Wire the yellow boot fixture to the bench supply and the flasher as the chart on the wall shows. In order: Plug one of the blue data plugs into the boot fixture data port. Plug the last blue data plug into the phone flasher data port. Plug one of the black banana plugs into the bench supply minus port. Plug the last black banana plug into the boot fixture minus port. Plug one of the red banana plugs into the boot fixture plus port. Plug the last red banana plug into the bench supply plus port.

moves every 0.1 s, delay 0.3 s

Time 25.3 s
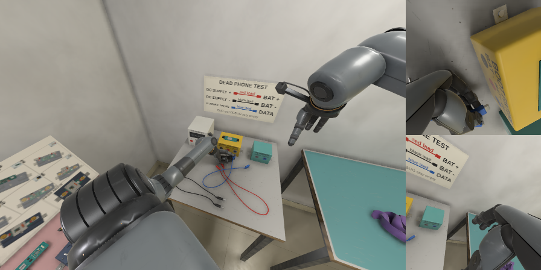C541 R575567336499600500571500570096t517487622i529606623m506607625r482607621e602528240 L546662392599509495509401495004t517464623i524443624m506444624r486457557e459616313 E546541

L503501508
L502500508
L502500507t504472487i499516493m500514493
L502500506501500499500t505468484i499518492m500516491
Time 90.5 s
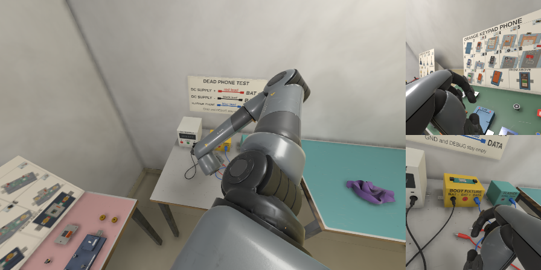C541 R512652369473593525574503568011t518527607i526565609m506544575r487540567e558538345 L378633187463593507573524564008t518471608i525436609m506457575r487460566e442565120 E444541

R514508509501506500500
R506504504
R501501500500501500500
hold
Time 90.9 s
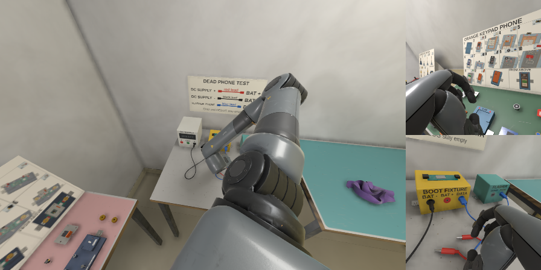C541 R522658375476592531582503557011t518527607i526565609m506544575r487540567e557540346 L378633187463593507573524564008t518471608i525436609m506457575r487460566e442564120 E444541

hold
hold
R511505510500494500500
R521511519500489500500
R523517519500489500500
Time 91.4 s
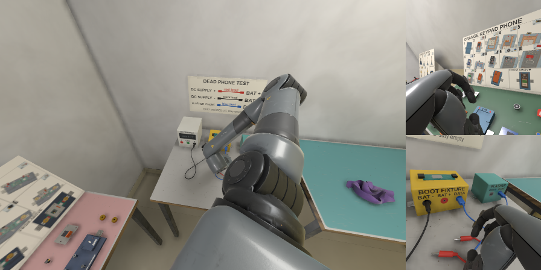C541 R522659375476592531583503556011t518527607i526565609m506544575r487540567e557541346 L378633187463593507573524564008t518471608i525436609m506457575r487460566e442565120 E444541

R520521516500491500500
R512523509500494500500e493512506
R504522503
R498516501
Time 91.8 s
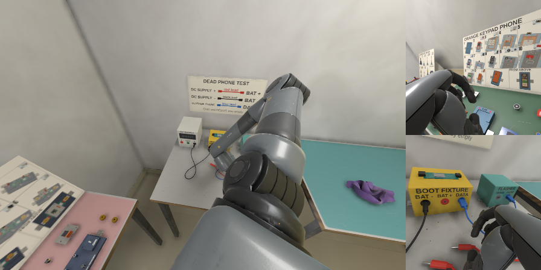C541 R529663381472592528575503566011t518527607i526565609m506544575r487540567e559540345 L378633187463593507573524564008t518471608i525436609m506457575r487460566e442565120 E444541

R500511499
R502506498
R503503498
R504503497t499500501
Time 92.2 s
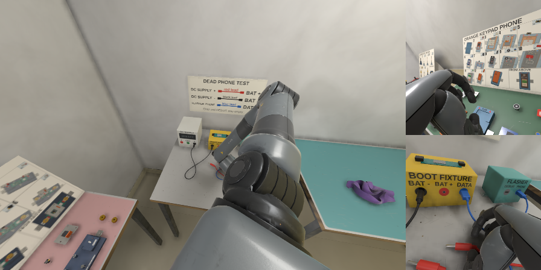C541 R532673384471592526572503570011t518527607i526565609m506544575r487540567e555547348 L378633187463593507573524564008t518471608i525436609m506457575r487460566e442564120 E444541

R505503497
Ri500500501
hold
Rt498500501
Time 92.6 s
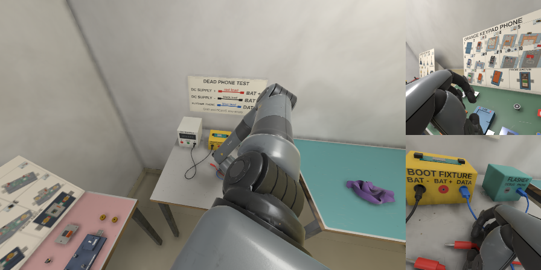C541 R532674384471592527572502570011t518527607i526566609m506544575r487540567e555548349 L378633187463593507573524564008t518471608i525436609m506457575r487460566e442565120 E444541

Rt497499501
Rt498502500i500496499
Rt499504500i500494499
R503502498
Ri500495500
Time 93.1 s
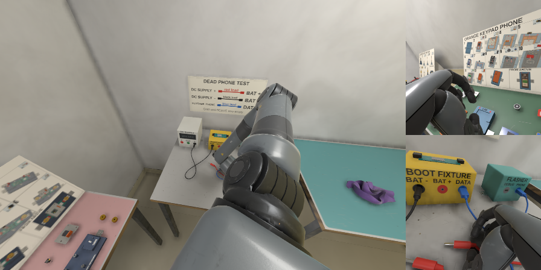C541 R533674384471592527572502570011t518527608i526565609m506544575r487540567e556547348 L378633187463593507573524564008t518471608i525436609m506457575r487460566e442565120 E444541

Rt499503500i500495500
Ri500495500
Rt499503500i500495500
Rt499504500i500495500
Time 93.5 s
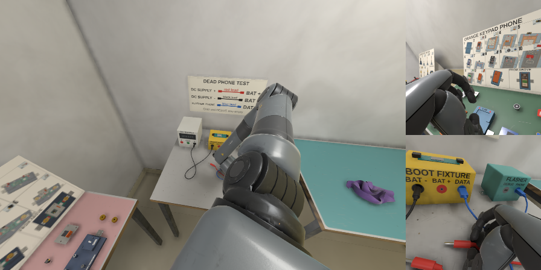C541 R533674383471592526572502570005t519530608i525559609m506544575r487540567e556547348 L378633187463593507573524564008t518471608i525436609m506457575r487460566e442565120 E444541

Rt499504500i500495500
Rt499501500i500501500
Rt500503499i500497498m500500499r500500499
R502500499t500506497i500494496m500500497r500500497
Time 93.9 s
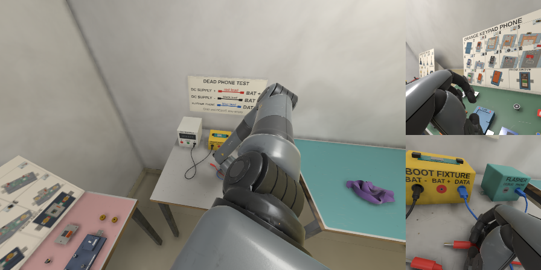C541 R533673383471592527572502570000t518532608i524553610m506544575r487540567e556547348 L378633187463593507573524564008t518471608i525436609m506457575r487460566e442565120 E444541

R502497499t500508497i499492496
R501493500m500500497r500500497
R500490500t501506498m500500497r500500497
R499488500t501503499i500496498m500500497r500500497
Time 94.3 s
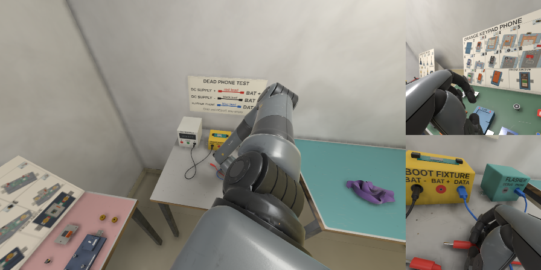C541 R533673383471592526572502570000t517534607i524551608m506544573r487540564e556547348 L378633187463593507573524564008t518471608i525436609m506457575r487460566e442564120 E444541

R499489500i500497498m500500497r500500497
R500494500m500500497
R500498500m500500497r500501498
hold
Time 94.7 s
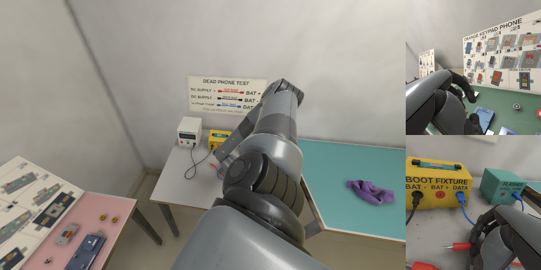C541 R533669383471592526572502570000t517535607i524551609m506544570r487540561e557544347 L378633187463593507573524564008t518471608i525436609m506457575r487460566e442564120 E444541

hold
R499484498497505501500
R497469496495511501500
R495466495492517502500i500496498
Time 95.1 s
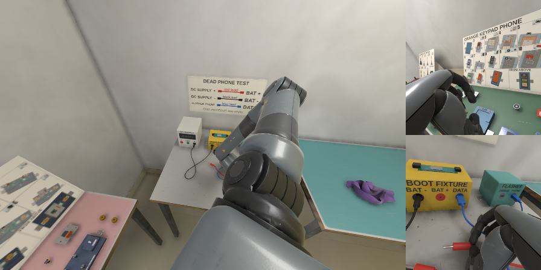C541 R533668383471592527572503570000t517534607i524551609m506544566r487541559e558542346 L378633187463593507573524564008t518471608i525436609m506457575r487460566e442564120 E444541

R492471495489522504500t501504499r500501500
R491483497488525506500t501505498i500495497m500500499r500501499
R492496500488527507500t501506498i499494497m500501498r500501498
R492503501489528509500t501507497
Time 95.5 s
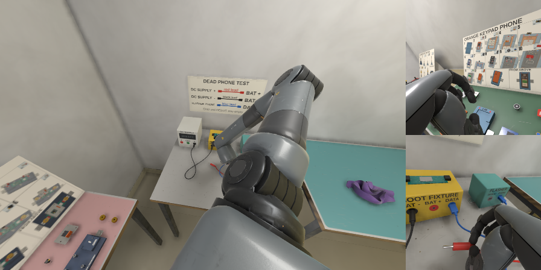C541 R532656381474594523584510553000t517534607i524551609m506544566r487541559e562534342 L378633187463593507573524564008t518471608i525436609m506457575r487460566e442565120 E444541

R492506501490527511500i500493496
R493506500492527511500t502507497m500500499
R494506499493527512500
R493507499494527513500
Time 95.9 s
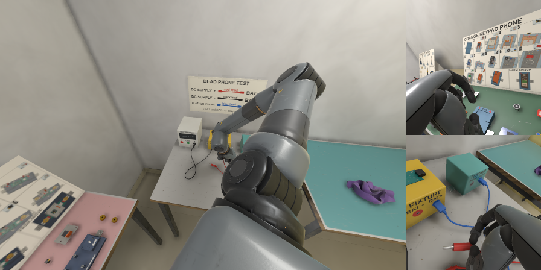C541 R527655380470594518595530507000t516535607i524551609m506545564r486542557e562533341 L378633187463593507573524564008t518471608i525436609m506457575r487460566e442564120 E444541

R494507499496527513500
R495508501497525513500
R496509504499523513500
R498510511500520511500
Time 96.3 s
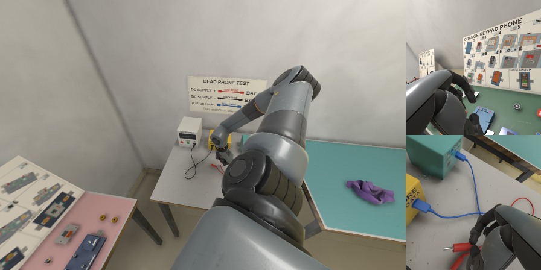C541 R524657380462590523585544470000t516535607i524550609m506545564r486542557e561534343 L378633187463593507573524564008t518471608i525436609m506457575r487460566e442564120 E444541

R501511518500516508500
R503511521501510505500
R503509519501506503500
R502505511501503502500
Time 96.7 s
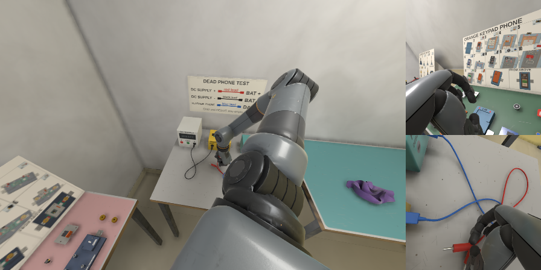C541 R523662386457583536560556443000t516535607i524550609m506545564r486542557e560538344 L378633187463593507573524564008t518471608i525436609m506457575r487460566e442564120 E444541

Rt502505498i500495497r500501499
Rt502503499i500497498r500501500
Rm500500501r500500501
Rm500499502r500499502
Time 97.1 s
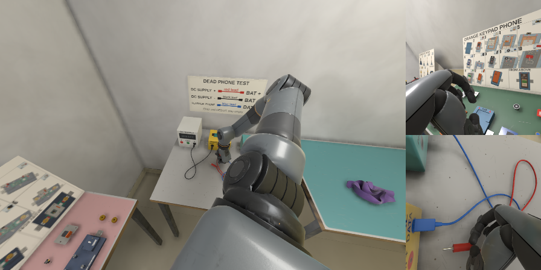C541 R524664391456581540554559440000t516535607i524550609m506545564r486543557e559540345 L378633187463593507573524564008t518471608i525436609m506457575r487460566e442564120 E444541

Ri500496498
R499500501499500501500
R496500504498499502500
R495501505497498502500
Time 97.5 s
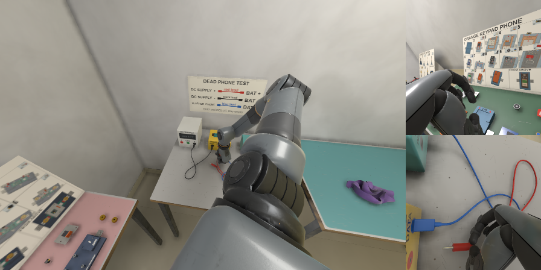C541 R524664391456581540554559440000t516535608i524551609m506544565r487542558e559540345 L378633187463593507573524564008t518471608i525436609m506457575r487460566e442564120 E444541

R495501504498499502500
R497501503499499502500
hold
hold
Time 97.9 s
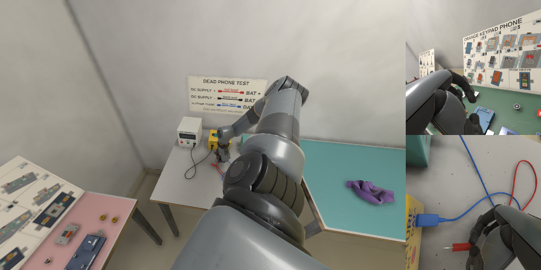C541 R522665393453581536554558439000t516535608i524551609m506544566r487542558e559542346 L378633187463593507573524564008t518471608i525436609m506457575r487460566e442564120 E444541

hold
R500499506
R501499512
R502500514
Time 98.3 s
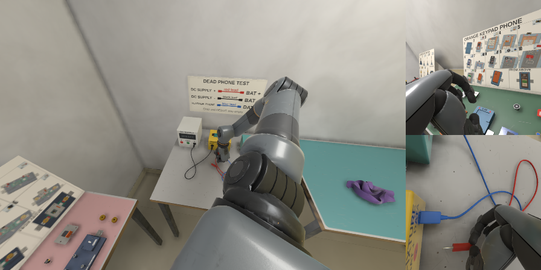C541 R522665393452580536554559439000t516535608i524551609m506544566r487542558e558542346 L378633187463593507573524564008t518471608i525436609m506457575r487460566e442564120 E444541

R502500512
R501500509500501499500
R501499507
R501500505500500500500
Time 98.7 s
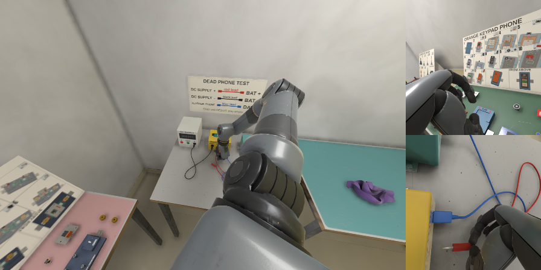C541 R522665398452580535554559439000t516535608i524551609m506544566r487542558e557544347 L378633187463593507573524564008t518471608i525436609m506457575r487460566e442564120 E444541

R501500503
R500500503
R501499504499500500500
R502498504496497500500e494501503
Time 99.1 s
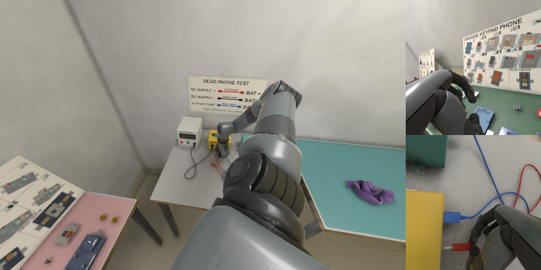C541 R523665401453581536554558439000t516535608i524551609m506544566r487542558e557545347 L378633187463593507573524564008t518471608i525436609m506457575r487460566e442564120 E444541

R503496503493495501500e494504504
R501497503495497501500
Rt502504498m500500501r500500501
Rt502505498i500495497
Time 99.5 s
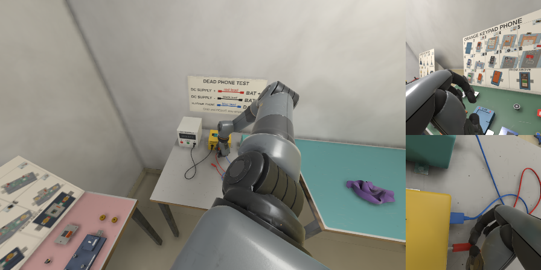C541 R523664402452582531555556438000t516535608i524551609m506544566r487542558e556546348 L378633187463593507573524564008t518471608i525436609m506457575r487460566e442565120 E444541

Rt502506498m500501499r500500499
Rt502507497i500493496
R500500504t502508497i499493495m500501500r500499500
R501501507i499492495m500499502r500499502
R501501508t502508496i499491494
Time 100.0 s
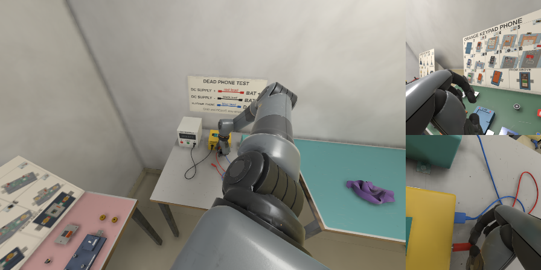C541 R523664402451582527556554437000t516535608i524551609m506545566r487542558e555547348 L378633187463593507573524564008t518471608i525436609m506457575r487460566e442564120 E444541

R501500508t503509496
R501499509i499490493m500500501
R501499508
R500498510t504509495i499488492
